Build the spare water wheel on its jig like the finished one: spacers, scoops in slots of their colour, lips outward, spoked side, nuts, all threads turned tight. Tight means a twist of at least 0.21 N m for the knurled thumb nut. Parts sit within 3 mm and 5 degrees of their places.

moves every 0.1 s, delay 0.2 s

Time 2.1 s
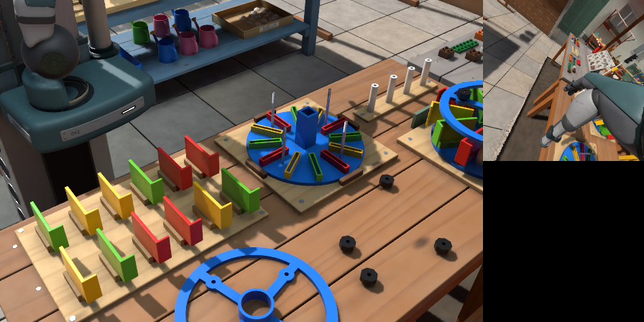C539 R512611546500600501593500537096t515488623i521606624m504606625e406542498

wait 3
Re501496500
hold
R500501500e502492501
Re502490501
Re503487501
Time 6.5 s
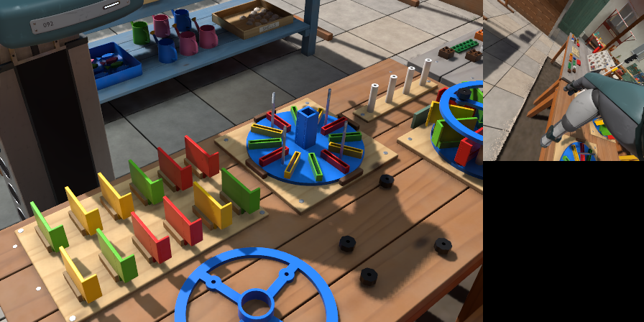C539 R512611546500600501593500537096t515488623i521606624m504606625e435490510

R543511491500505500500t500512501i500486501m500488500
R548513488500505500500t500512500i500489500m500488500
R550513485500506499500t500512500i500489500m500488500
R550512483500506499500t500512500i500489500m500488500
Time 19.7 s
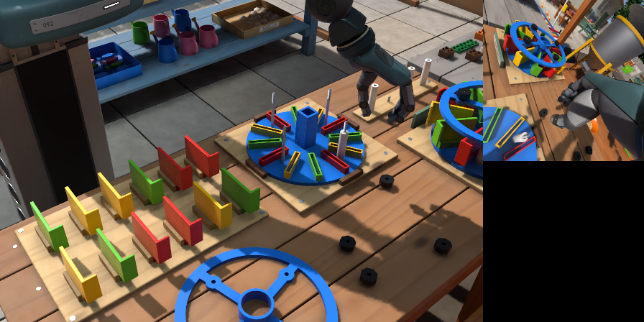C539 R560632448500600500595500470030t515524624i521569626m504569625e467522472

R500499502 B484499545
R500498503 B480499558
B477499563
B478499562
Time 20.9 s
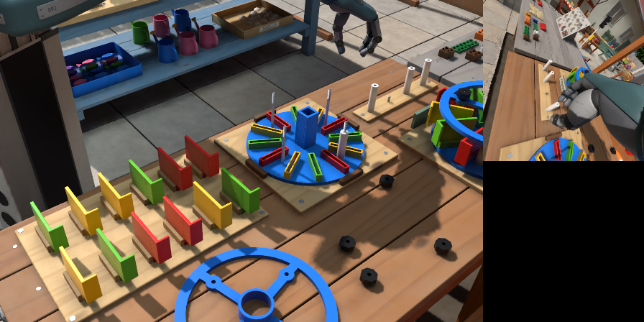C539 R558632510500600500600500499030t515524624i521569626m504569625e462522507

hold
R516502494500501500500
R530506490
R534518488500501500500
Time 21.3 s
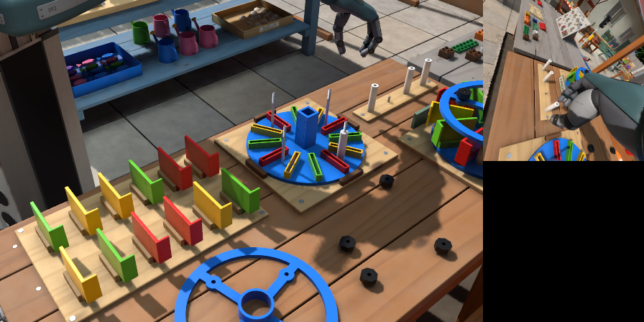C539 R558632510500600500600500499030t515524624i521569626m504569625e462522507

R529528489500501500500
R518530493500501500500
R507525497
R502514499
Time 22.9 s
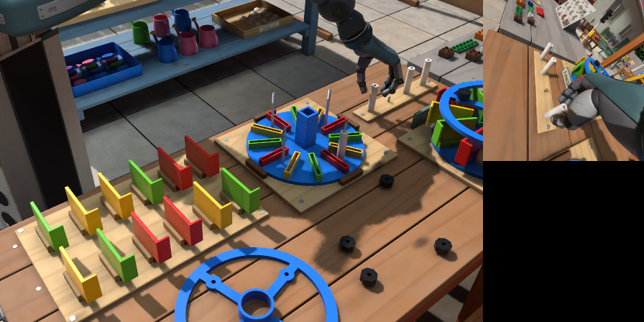C539 R572654505500600500600500497030t515524624i521569626m504569625e472549504

hold
Rt500504500i500494500m500495500
Rt500504500i500494500m500495500
Rt500504500i500494500m500495500
Rt500504500i500494500m500495500
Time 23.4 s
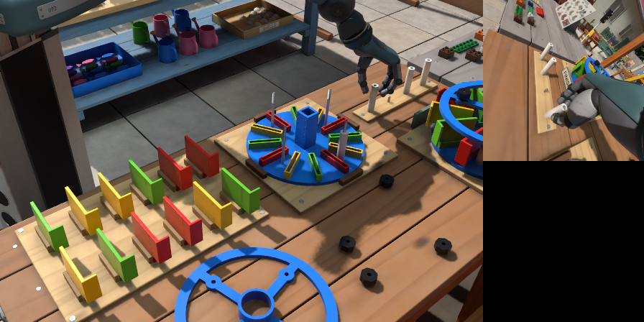C539 R572654505500600500600500497021t516528624i521564626m504565625e472549504

Rt500504500i500493499m500495500
Rt499504500i500493499m500495500
Rt500499500i500499500m500495500
Rt500501500i500499500m500499500
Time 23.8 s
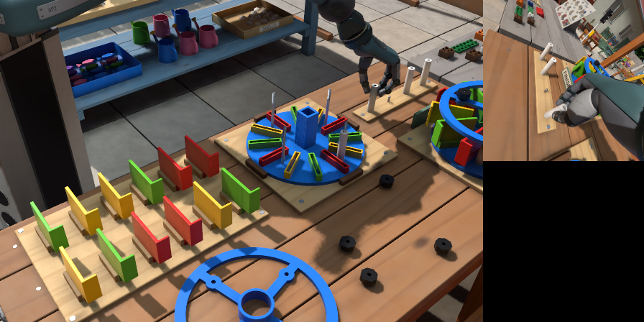C539 R572654505500600500600500497010t516532624i521556626m504558625e472549504

Rt501506498i500497498m500499499
Rt501512496i499493497m500499498
Rt501511497i499494498
Rm500497499
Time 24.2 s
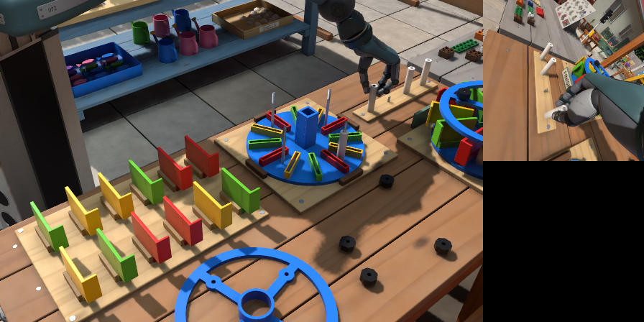C539 R572654505500600500600500497009t516532624i521555625m504557625e472549504

Rt500508498
Ri500493498m500496499
Rt500509497i500493497
R500497500
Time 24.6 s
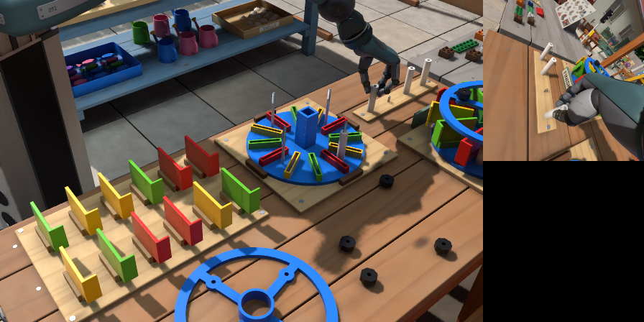C539 R572654505500600500600500497007t516534624i521555626m504557625e472549504

R500483500t501510497
R499467499m501495498
R497454495500501500500
R493450489500502500500
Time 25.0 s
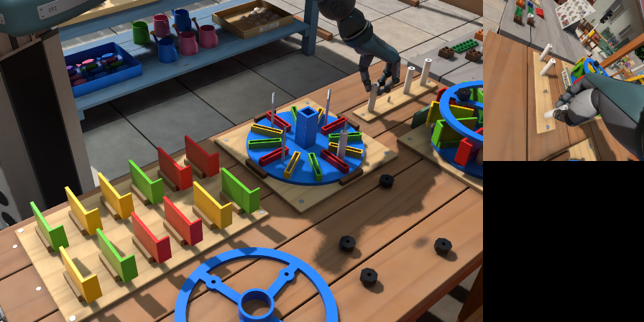C539 R572652505500600500600500497005t516534624i521552624m504557626e472547504

R486454479500503500500t500510497
R478462469500505501500
R472475462500506501500t500512497i499494498m500494497
R467486458500507501500
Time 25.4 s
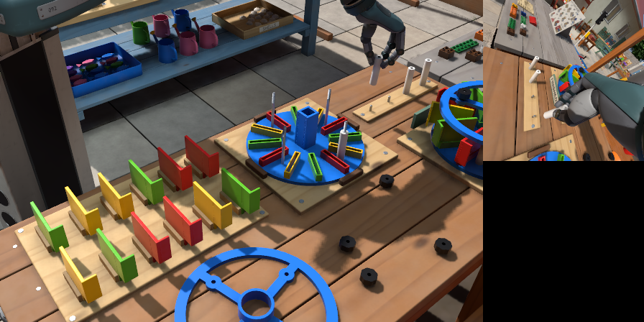C539 R568630498501600500600499493005t516534624i521552624m504557626e464527501

R464495457500508500500
R463499458500508500500
R461501459500508501500
R459501460500508501500
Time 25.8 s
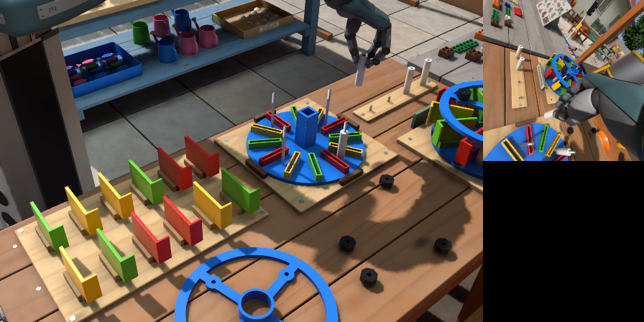C539 R554625481501600500598499482005t516535624i521552625m504557625e456515494

R457501462500508501500
R455500463500508501500
R455501466500508500500
R456501469500508500500
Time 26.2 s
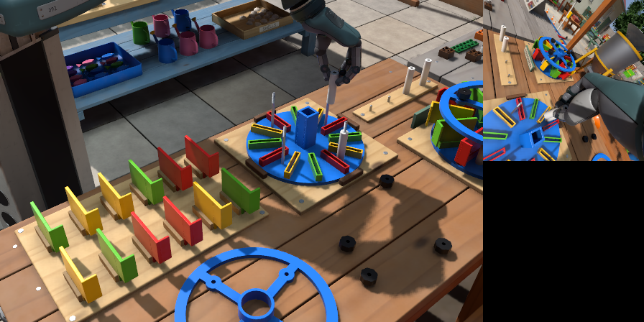C539 R539625467501600500596499472005t516535624i521552625m504557625e451510489

R464501476500507501500
R474500483500504501500
R486500490
R495500496500501500500
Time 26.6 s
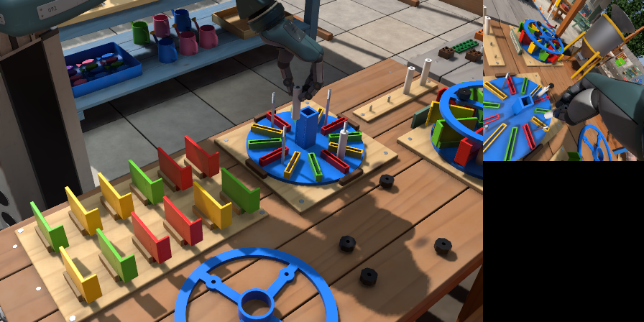C539 R520625454500600500592499460005t516535624i521552625m504557625e442503484

hold
hold
hold
Ri499495498m501493496
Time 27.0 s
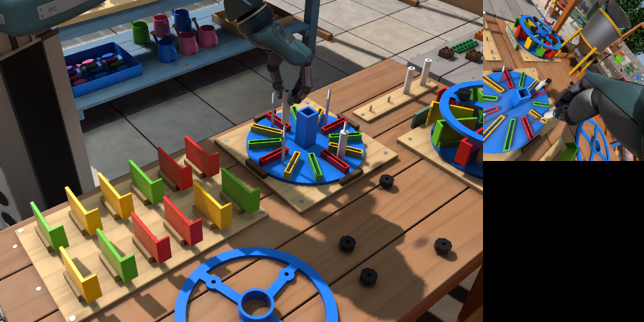C539 R518625453500600500591499459005t516535624i521552625m504557625e441503483

R501501500499499501500
R501504500498498501500
R500506501498497501500
R500506501
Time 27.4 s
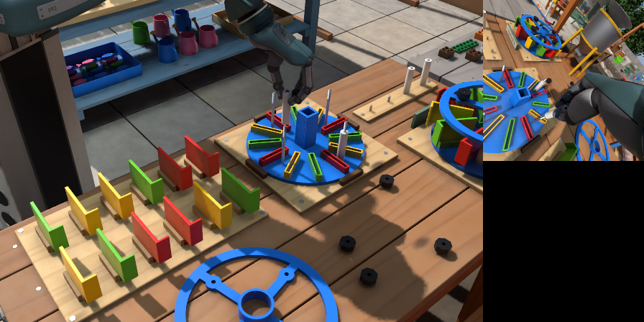C539 R518626453500600499592500460005t516535624i521552625m504557625e441503483

R500505500
R500505500
R500506500
R500506500
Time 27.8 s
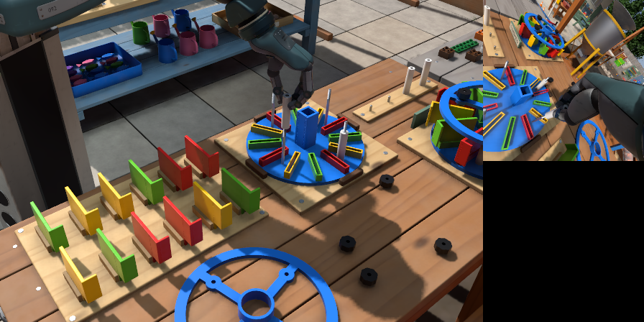C539 R518628453499600498593500462005t516535624i521552625m504557625e443504482

R500505500
hold
hold
R500511500
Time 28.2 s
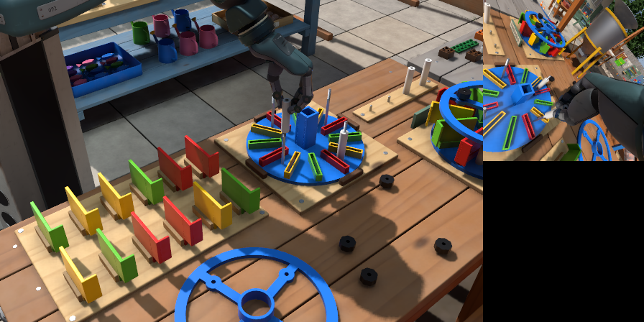C539 R518631453499600498593500462005t516535624i521552625m504557625e444506482

R500523500500500499500
R501531500
R501531499
R500529500t499512496m500493497
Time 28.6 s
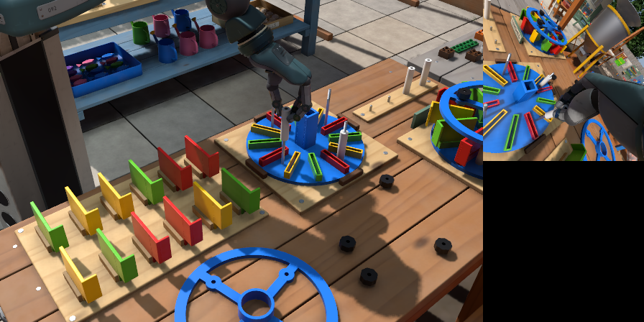C539 R518639453500600498593499462005t516535624i521552625m504557625e448511480

R499525500500501499500
R500520500
R500514500
R500507500
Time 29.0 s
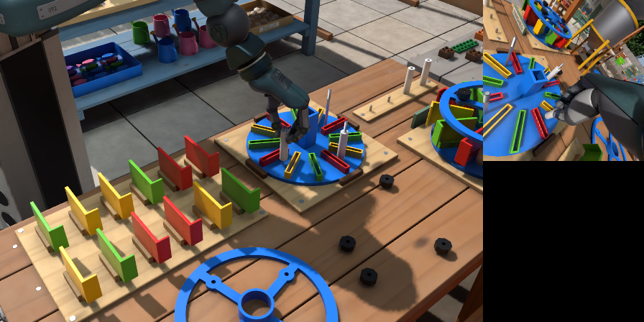C539 R518649453500600498592499461005t515535624i521552625m504557625e453517478

hold
hold
Rt499509497i500496499m501495498
Rt500503499i500499499m500498499
Rt500499500i500501500m500501500
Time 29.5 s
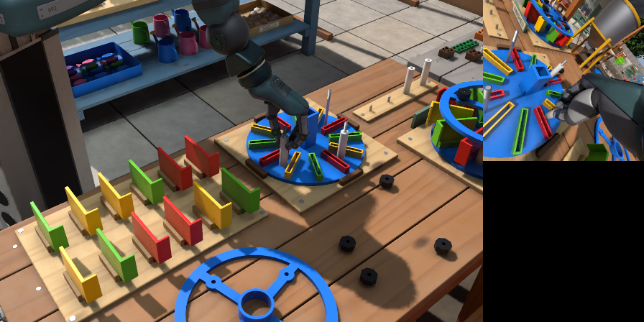C539 R518651453501600498592499461005t515535624i521553625m504557625e454520477

Rt500497500i500503500m500503500
Rt500495500i500505500m500505500
Rt500488500i500517500m500512500
Rt500490500i500515500m500510500
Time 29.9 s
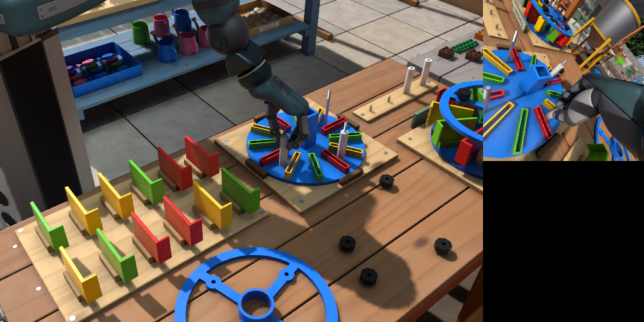C539 R518651453501600498592499461011t515532624i521555625m504560625e454520477

Rt500495500i500510500
Rm500502500
hold
R500498500t500501500
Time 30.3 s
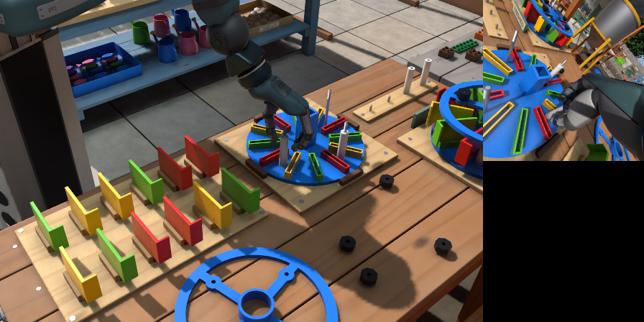C539 R518651453501600498592499461031t515523624i521569625m504570625e454520477

R500488500
R500476499
R503466497
R508462493
R516468487500501501500
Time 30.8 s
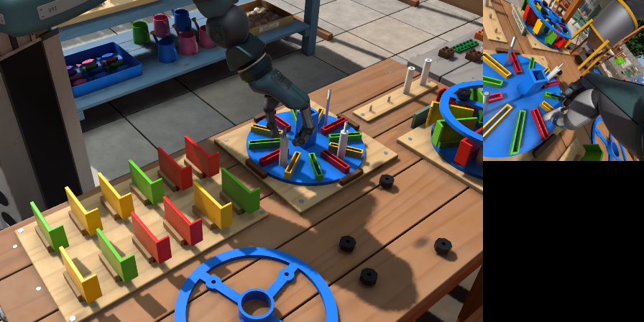C539 R518644452501600498592498461030t515524624i521569625m504570625e450514479

R521477482
R520488483500502500500
R515496487
R507499493
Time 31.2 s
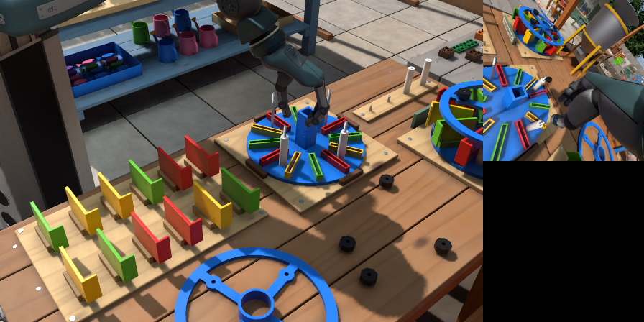C539 R525632447500600498592499460030t515524624i521569625m504570625e448511479

R502500498
R500500500
hold
hold
B502500503
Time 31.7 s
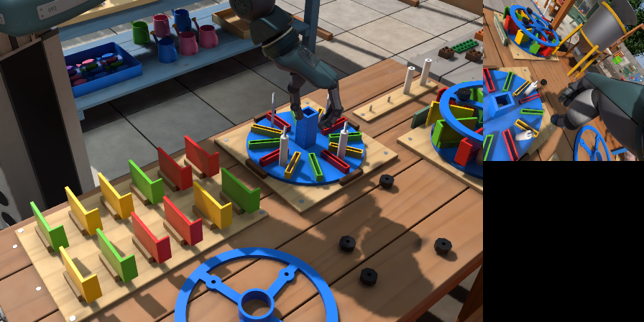C539 R528632444500600498591499459030t515524624i521569625m504570625e449512478

B506500513
B513500527
R501501501 B519501540
B525501551
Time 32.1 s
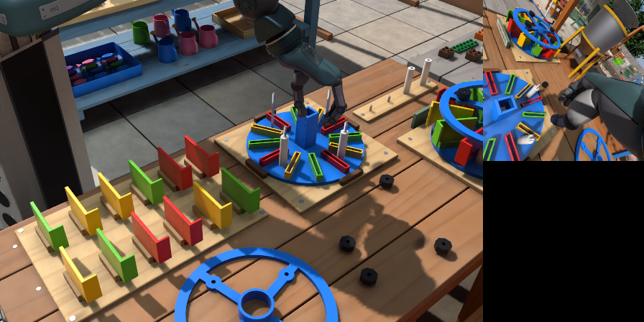C539 R533632449501600498593498463030t515524624i521569625m504570625e452512480

R501500501 B530501560
B533502566
B535502572
R500500501 B535502574
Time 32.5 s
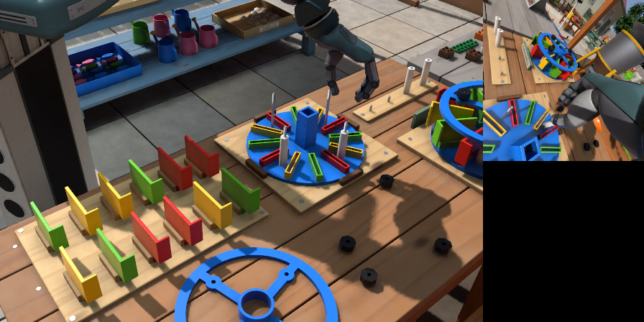C539 R551632469501600498597499477030t515524624i521569625m504570625e464512486

B535502573
B533502569
R500500500500500500500 B529502562
B524501552
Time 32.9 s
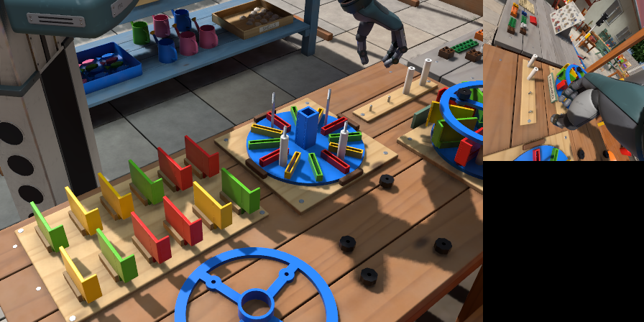C539 R570632503501600498600499499030t515524624i521569625m504570625e482512500

B518501539
R499499499 B513501527
B506501514
R499499499
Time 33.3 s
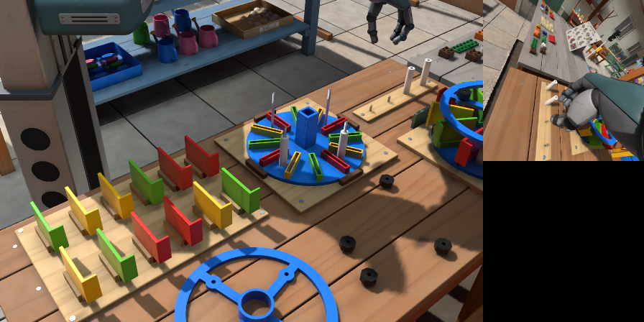C539 R579632526501600498599499513030t515524624i521569625m504570625e492512512

R499499499
hold
hold
hold
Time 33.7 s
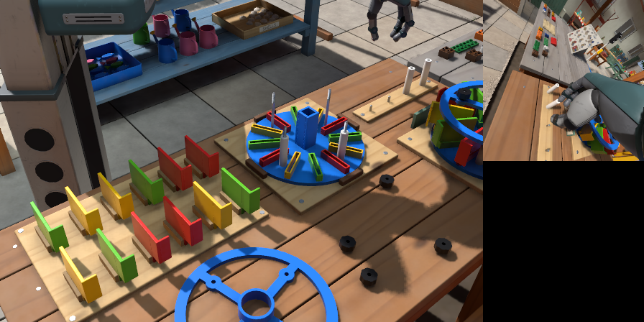C539 R579632527502600498599499514030t515524624i521569625m504570625e494512514

hold
hold
hold
R513500498500501500500
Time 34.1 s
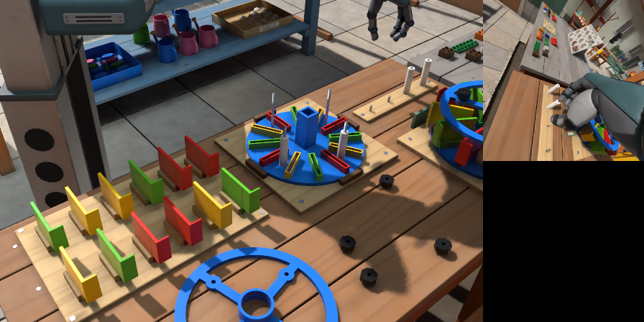C539 R579632528502600498599499515030t515524624i521569625m504570625e494512514

R526501496501502501500
R535507494501503501500
R538513493501503501500
R531522494501503500500
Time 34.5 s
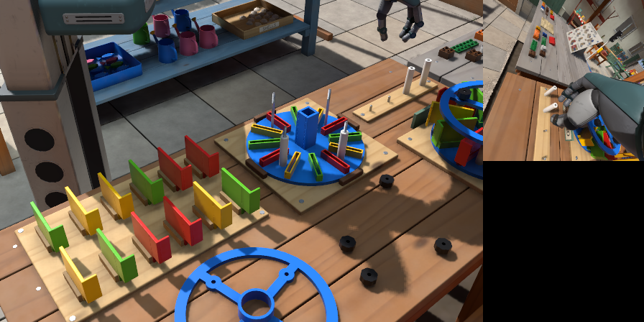C539 R588633527500600499599500512030t515524624i521569625m504570625e498518513

R520527496
R510525498
R504519499
R500511499
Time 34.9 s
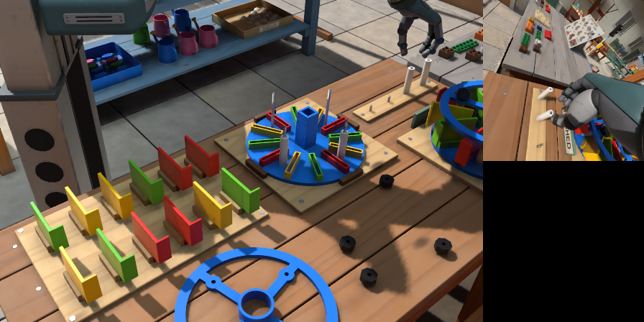C539 R598642525500600500600500509030t515524624i521569625m504570625e504528513

hold
hold
hold
hold
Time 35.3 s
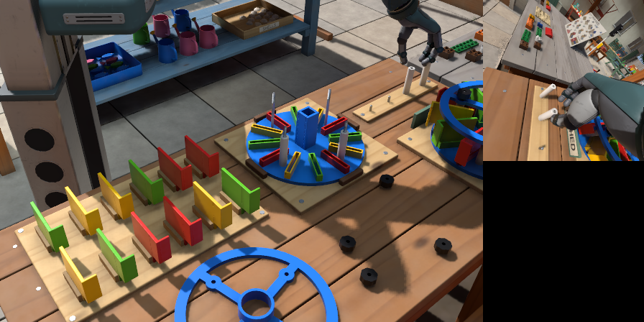C539 R598646525500600500600500509030t515524624i521569625m504570625e506533513

R500509500500501501500
R500518500
R500521500
R501517500
R500510500
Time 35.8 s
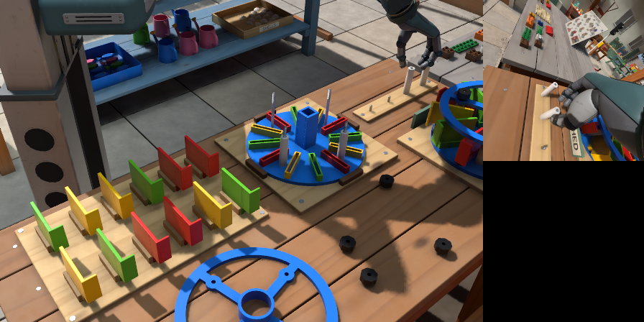C539 R598651525499600500600501509030t515524624i521569625m504570625e507537513

hold
hold
Rt500505500i500497500m500495500
hold
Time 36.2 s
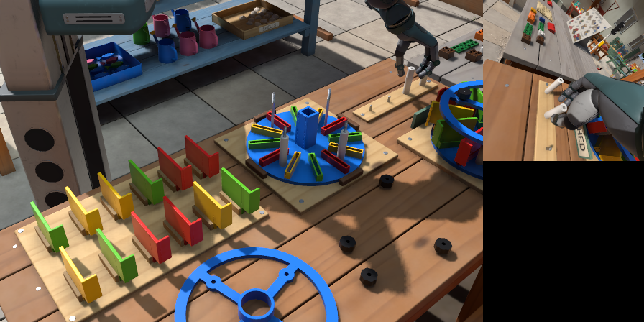C539 R598654525499600500600501509030t515524624i521569625m504570625e508539513

Ri500497500m500495500
Rt500504500i500497500m500495500
Rt500504500i500497500m500495500
Ri500497500m500495500
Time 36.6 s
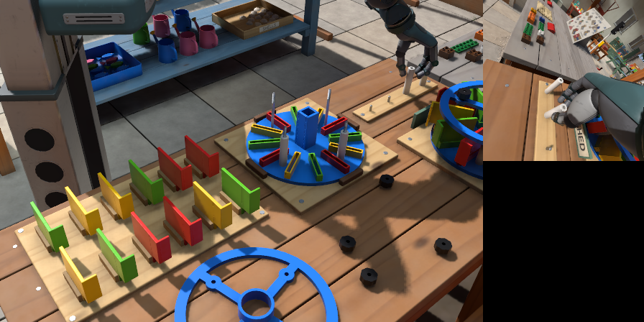C539 R598654525499600500600501509021t515529624i521566625m504565625e508539513

Rt500504500i500497500m500495500
Rt500504500i500497500m500495500
Rt500504500i500497500m500495500
Rt499504500i500497501m500494500
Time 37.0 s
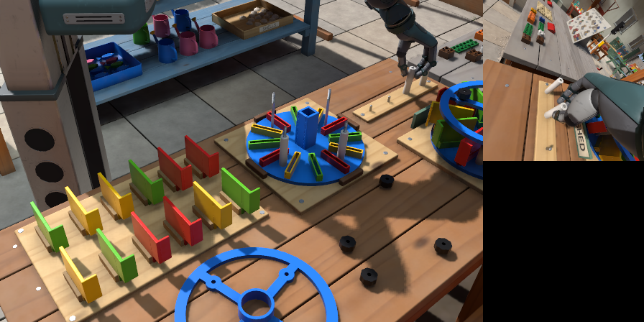C539 R598654525499600500600501509012t516533624i521563625m504559625e508539513

Rt499499500i500496501m500500499
Ri500495500
Rt500505499i500498499m501497499
Rt501511497i500497498m501495499
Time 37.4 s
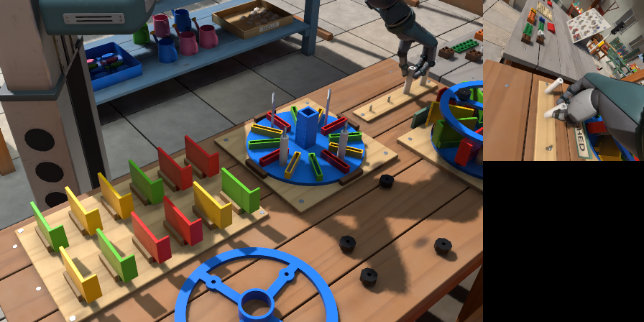C539 R598654525499600500600501509010t515533625i521559626m504556625e508539513

Rt501512497
Ri500495498m500495498
Rt500511497
Rt500510497m500494498
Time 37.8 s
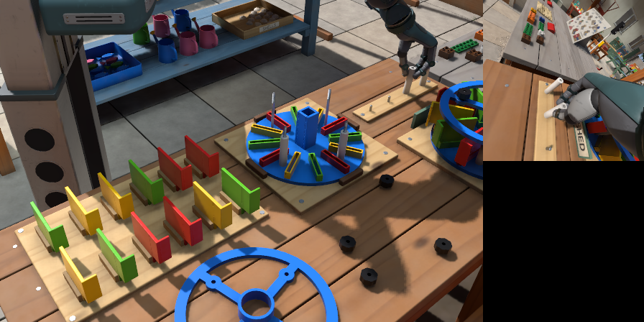C539 R598654525499600500600501509007t516535625i521559625m504555626e508539513

hold
R500498500
R500483500
R499465499500501500500
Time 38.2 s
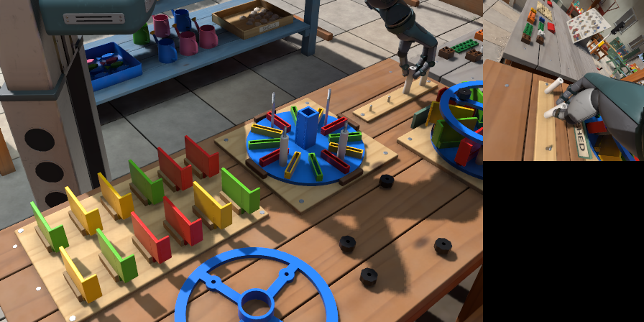C539 R598654525499600500600501509006t516536625i521559625m504555626e508539513

R495452495
R490448489500502500500
R481454480500503500500
R471464472500505501500t499512496i499494498m501493496
